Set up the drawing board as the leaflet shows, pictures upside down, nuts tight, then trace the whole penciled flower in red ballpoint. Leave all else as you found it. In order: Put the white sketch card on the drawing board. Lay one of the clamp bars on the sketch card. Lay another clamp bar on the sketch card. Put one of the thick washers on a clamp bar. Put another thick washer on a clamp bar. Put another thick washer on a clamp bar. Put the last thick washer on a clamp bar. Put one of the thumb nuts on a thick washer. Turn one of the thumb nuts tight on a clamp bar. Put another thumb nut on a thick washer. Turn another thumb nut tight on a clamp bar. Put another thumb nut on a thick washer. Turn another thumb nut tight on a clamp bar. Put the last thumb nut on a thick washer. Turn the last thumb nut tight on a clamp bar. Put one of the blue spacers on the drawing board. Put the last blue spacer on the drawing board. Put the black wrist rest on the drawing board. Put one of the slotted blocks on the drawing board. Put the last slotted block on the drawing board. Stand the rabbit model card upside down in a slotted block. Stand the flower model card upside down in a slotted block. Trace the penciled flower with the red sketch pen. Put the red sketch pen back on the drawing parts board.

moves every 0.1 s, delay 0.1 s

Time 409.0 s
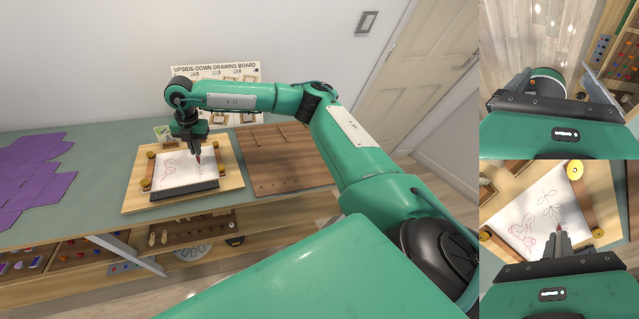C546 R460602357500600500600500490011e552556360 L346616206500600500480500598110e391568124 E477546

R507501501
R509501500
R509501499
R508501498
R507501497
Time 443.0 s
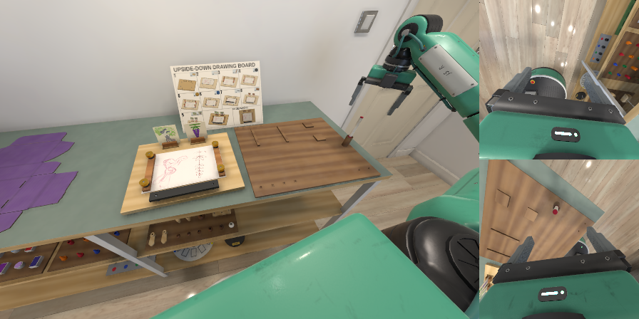C546 R616573385498600498581501441110e643557306 L346615206500600500480500598110e390568124 E477546

hold
hold
hold
hold
hold
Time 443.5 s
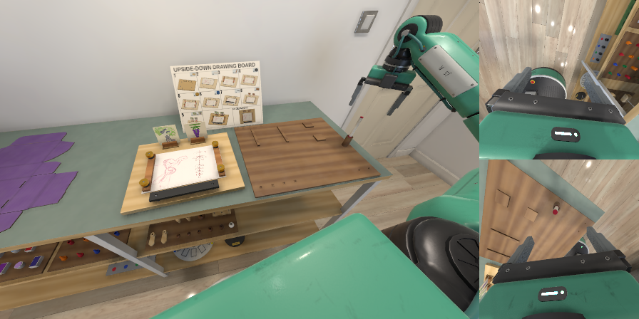C546 R616574385498600498581501441110e643557306 L346615206500600500480500598110e390568124 E477546

hold
hold
hold
hold
hold
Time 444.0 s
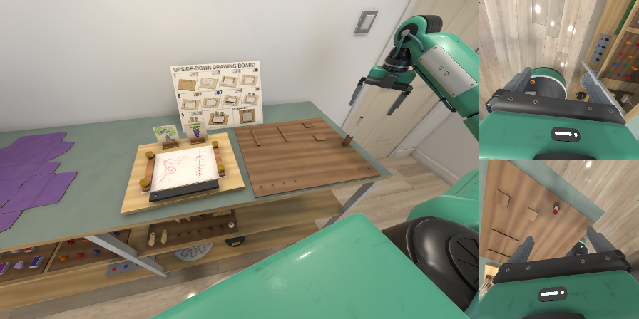C546 R616574385498600498581501441110e643557306 L346615206500600500480500598110e390568124 E477546

done
